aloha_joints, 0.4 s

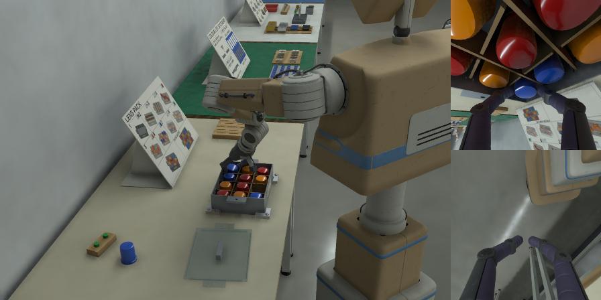R joints 90 54 -122 129 -63 -20 83, 249 -323 96, 0 1 -100, 21 98 1, 8, tips 0 -13 146, 0 12 146. L joints 79 15 -122 79 -38 -38 60, 528 175 61, 59 2 -81, -1 100 2, 37, tips 0 27 146, 0 -27 147. Torso joints 595. Base. Camera -811 945 933, 78 -43 -46, -50 -86 -4
[1.380, 0.255, -2.121, 1.379, -0.667, -0.659, 1.051, 0.29, 0.000, 0.027, 0.146, 0.000, -0.027, 0.147, 1.565, 0.939, -2.133, 2.250, -1.101, -0.354, 1.440, 0.07, 0.000, -0.013, 0.146, 0.000, 0.012, 0.146, 0.595, 0.000, 0.000, 0.000]

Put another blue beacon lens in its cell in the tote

[1.378, 0.255, -2.123, 1.376, -0.661, -0.656, 1.047, 0.29, 0.000, 0.028, 0.146, 0.000, -0.027, 0.147, 1.565, 0.938, -2.133, 2.249, -1.101, -0.353, 1.440, 0.07, 0.000, -0.013, 0.146, 0.000, 0.012, 0.147, 0.595, 0.000, 0.000, 0.000]
